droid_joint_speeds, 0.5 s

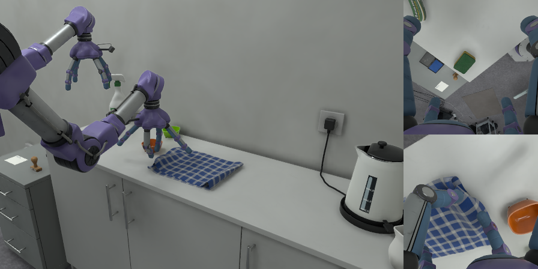R joints 32 -6 79 52 -144 45, 645 -210 61, 0 0 -100, 97 22 0, 40, tips 0 -30 179, 146 0 158, 0 30 179, -144 0 159. L joints 64 -6 54 71 -164 159, 753 194 274, 0 0 -100, -16 -99 0, 195, tips 0 110 179, 110 0 179, 0 -110 179, -110 0 179. Camera -331 -893 600, 84 41 -37, 44 -90 0

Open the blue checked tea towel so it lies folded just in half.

[0.05, -0.01, -0.07, -0.04, 0.04, 0.62, 0.79, 0.000, 0.000, 0.000, 0.000, 0.000, 0.000, 0.000, 0.000, 0.000, 0.000, 0.000, 0.000, 0.00, 0.00, 0.00, 0.00, 0.00, 0.00, 0.00, 0.000, 0.000, 0.000, 0.000, 0.000, 0.000, 0.000, 0.000, 0.000, 0.000, 0.000, 0.000]
